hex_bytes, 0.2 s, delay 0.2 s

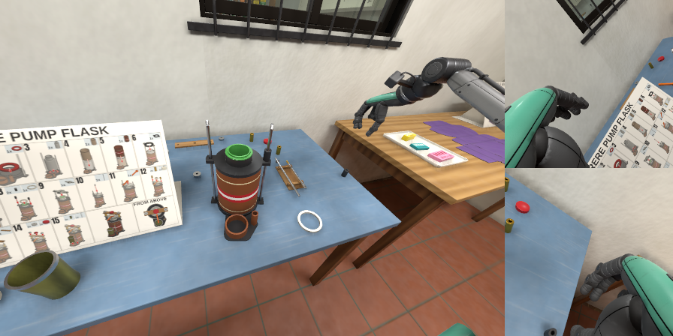R 400 237 527, -1 100 0, -18 0 98, 38, tips 14 20 125, 24 73 126, 6 73 125, -10 40 66, -21 39 59. L -455 -3 103, 10 93 35, -28 36 -89, 96, tips 15 12 123, 21 -106 124, 4 -106 125, -13 -107 122, -28 -104 102. Base. Head -19 27. Camera 468, 5 64 76, 100 -8 0

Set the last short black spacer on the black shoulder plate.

758841A8080D7EB95E9B8800800800800800800800800800800800800800800800800800800800800800000800800800800800800800800800800800800800800800800800800800800
